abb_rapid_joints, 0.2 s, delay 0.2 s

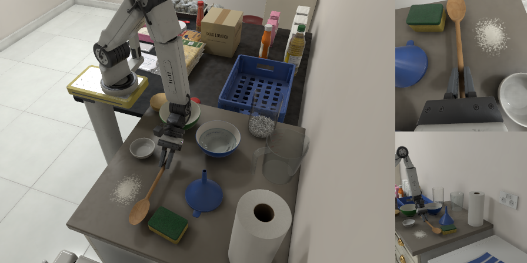R joints 17 37 136 -100 49 -10, 384 -228 39, 0 -77 -64, -100 0 0, 11. Camera 669 -714 769, -23 65 -72, 94 33 0
MoveAbsJ [16.7,36.9,135.6,-100.4,48.7,-9.8], vmax, fine, tool0;
g_MoveTo 10.7;

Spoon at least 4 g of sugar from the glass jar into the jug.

MoveAbsJ [11.2,20.0,137.0,-83.6,48.8,-32.8], vmax, fine, tool0;
g_MoveTo 0.0;
